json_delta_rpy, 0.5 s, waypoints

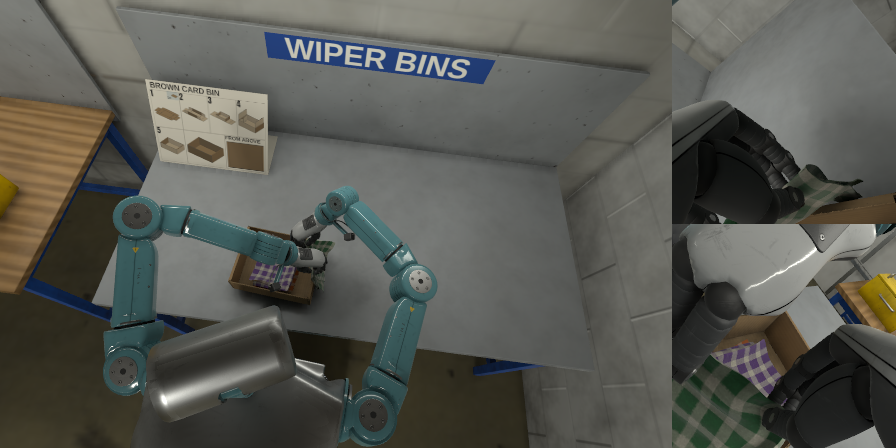R 491 -7 982, 0 0 -100, -43 90 0, 0, tips 16 41 122, 20 56 124, 4 55 123. L 411 -42 983, 1 -1 -100, -43 90 -1, 3, tips 13 -40 123, 22 -58 125, 5 -57 125. Base. Camera 82 -134 1978, 44 5 -90, 20 -98 5

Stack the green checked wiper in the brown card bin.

{"right": {"position": {"x": 0.7, "y": 29.6, "z": -1.6}, "rotation": {"roll": -1.1, "pitch": -0.4, "yaw": -2.5}, "thumb": {"thumb_x": 1.3, "thumb_y": 13.4, "thumb_z": -5.2}, "index": {"index_x": -0.3, "index_y": -9.8, "index_z": -3.9}, "middle": {"middle_x": 0.4, "middle_y": -3.4, "middle_z": -1.3}}, "left": {"position": {"x": -0.1, "y": 32.2, "z": -3.6}, "rotation": {"roll": -1.2, "pitch": -0.2, "yaw": -3.4}, "grip": 0.00, "thumb": {"thumb_x": 3.5, "thumb_y": -17.1, "thumb_z": -7.0}, "index": {"index_x": -1.1, "index_y": 11.5, "index_z": -4.7}, "middle": {"middle_x": 0.1, "middle_y": 6.0, "middle_z": -2.6}}, "base": {"forward": 0.0, "left": -0.1, "turn_left": 0.0}}
